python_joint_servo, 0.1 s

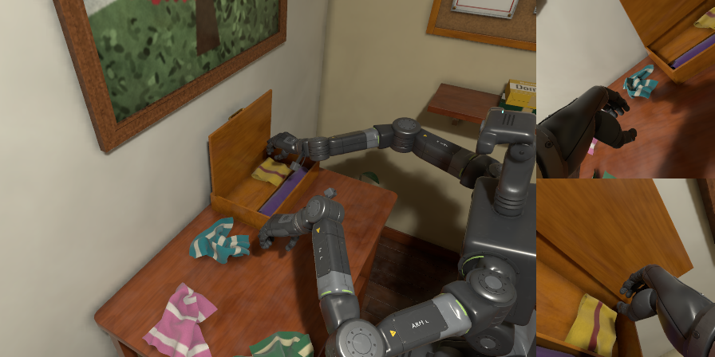R joints 102 25 -97 67 25 -56 70, 792 -191 135, 51 -25 -82, 85 -3 53, 15, tips 15 32 124, 21 62 125, 4 62 125, -13 62 122, -28 64 109. L joints 99 53 -72 111 61 -84 56, 559 221 162, 9 0 -100, -100 0 -9, 37, tips 15 -21 124, 21 -73 125, 4 -73 125, -13 -73 122, -27 -75 109. Torso joints 181. Camera 237 894 982, 37 -69 -62, -88 -47 0
right.servo_j([1.786, 0.431, -1.690, 1.172, 0.442, -0.984, 1.214])
right.gripper.move(0.015)
right.move_thumb(0.015, 0.032, 0.124)
right.move_index(0.021, 0.062, 0.125)
right.move_middle(0.004, 0.062, 0.125)
right.move_ring(-0.013, 0.062, 0.122)
right.move_little(-0.028, 0.064, 0.109)
left.servo_j([1.733, 0.924, -1.252, 1.944, 1.060, -1.458, 0.980])
left.gripper.move(0.037)
left.move_thumb(0.015, -0.021, 0.124)
left.move_index(0.021, -0.073, 0.125)
left.move_middle(0.004, -0.073, 0.125)
left.move_ring(-0.013, -0.073, 0.122)
left.move_little(-0.027, -0.075, 0.109)
torso.move(0.181)

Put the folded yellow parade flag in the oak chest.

right.servo_j([1.779, 0.355, -1.750, 1.149, 0.335, -1.119, 1.305])
right.move_little(-0.028, 0.063, 0.109)
left.servo_j([1.730, 0.924, -1.253, 1.944, 1.058, -1.455, 0.980])
left.move_middle(0.004, -0.072, 0.125)
